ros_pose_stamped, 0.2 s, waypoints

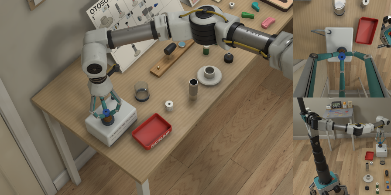R 663 -337 919, 0 0 -100, -42 91 0, 21, tips 0 -17 199, 14 8 199, -15 9 199. Base. Camera 362 588 2350, 9 -57 -82, -99 -8 -6
pose: {position: {x: 0.6635, y: -0.3368, z: 0.9190}, orientation: {x: 0.216, y: -0.976, z: 0.001, w: 0.002}}
gripper: {position: 0.0209}
thumb: {thumb_x: 0.0000, thumb_y: -0.0174, thumb_z: 0.1986}
index: {index_x: 0.0135, index_y: 0.0083, index_z: 0.1993}
middle: {middle_x: -0.0150, middle_y: 0.0087, middle_z: 0.1989}
base: {forward: 0.0000, left: 0.0000, turn_left: 0.000}

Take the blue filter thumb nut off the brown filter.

pose: {position: {x: 0.6645, y: -0.3367, z: 0.9204}, orientation: {x: 0.515, y: -0.857, z: 0.001, w: 0.002}}
gripper: {position: 0.0063}
thumb: {thumb_x: 0.0000, thumb_y: -0.0090, thumb_z: 0.1961}
index: {index_x: 0.0012, index_y: 0.0006, index_z: 0.1944}
middle: {middle_x: -0.0047, middle_y: 0.0026, middle_z: 0.1950}
base: {forward: -0.0001, left: 0.0000, turn_left: 0.000}
